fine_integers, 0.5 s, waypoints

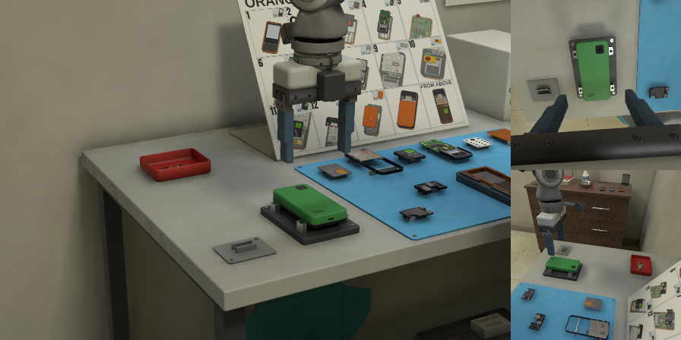R 466 -12 117, 0 0 -100, -59 -80 0, 80. Camera 48 1010 490, 42 -84 -34, -90 -44 -1
46618,-1150,11737,-29834,9814,37,8001

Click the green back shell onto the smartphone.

done
